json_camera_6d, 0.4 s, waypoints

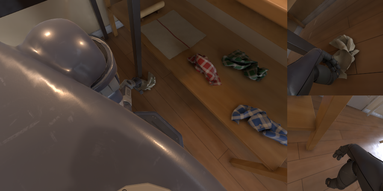R 513 449 467, -17 35 92, 98 17 11, 62, tips 15 8 124, 24 85 125, 6 85 125, -10 40 66, -21 39 60. L -45 -74 956, 1 35 94, -50 81 -30, 0, tips 16 -44 122, 24 -56 125, 6 -54 124, -10 -43 56, -22 -41 51. Base. Head 44 68. Camera 925, 0 -37 -93
{"right": {"position": [0.513, 0.449, 0.467], "rotation": [0.120, -0.922, 0.368, 0.978, 0.172, 0.114], "gripper": 0.062, "thumb": [0.015, 0.008, 0.124], "index": [0.024, 0.085, 0.125], "middle": [0.006, 0.085, 0.125], "ring": [-0.010, 0.040, 0.066], "little": [-0.021, 0.039, 0.060]}, "left": {"position": [-0.045, -0.074, 0.956], "rotation": [0.864, 0.469, -0.184, -0.504, 0.811, -0.298], "gripper": 0.000, "thumb": [0.016, -0.044, 0.122], "index": [0.024, -0.056, 0.125], "middle": [0.006, -0.054, 0.124], "ring": [-0.010, -0.043, 0.056], "little": [-0.022, -0.041, 0.051]}, "base": [0.000, 0.000, 0.000], "head": [0.764, 1.188]}

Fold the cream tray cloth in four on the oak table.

{"right": {"position": [0.513, 0.450, 0.467], "rotation": [0.120, -0.922, 0.368, 0.978, 0.172, 0.114], "gripper": 0.062, "thumb": [0.015, 0.009, 0.124], "index": [0.024, 0.085, 0.125], "middle": [0.006, 0.085, 0.125], "ring": [-0.010, 0.041, 0.066], "little": [-0.021, 0.039, 0.060]}, "left": {"position": [-0.027, -0.079, 0.905], "rotation": [0.865, 0.467, -0.186, -0.501, 0.825, -0.260], "gripper": 0.000, "thumb": [0.018, -0.058, 0.116], "index": [0.022, -0.048, 0.121], "middle": [0.006, -0.048, 0.121], "ring": [-0.010, -0.043, 0.056], "little": [-0.022, -0.041, 0.052]}, "base": [0.000, 0.000, 0.000], "head": [0.764, 1.188]}
